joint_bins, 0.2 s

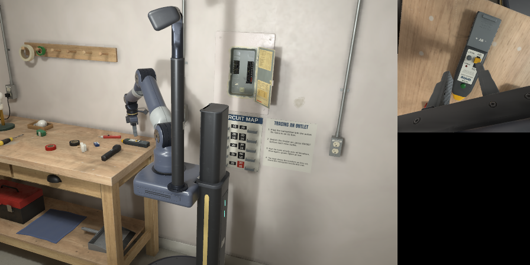R joints 40 60 57 -5 63 105, 498 -394 74, -5 -7 -100, -61 79 -2, 41. Torso joints 588. Base. Camera -623 1326 806, 35 -87 -34, -92 -38 2

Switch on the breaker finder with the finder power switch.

131 120 140 132 111 74 94 128 128 128 128
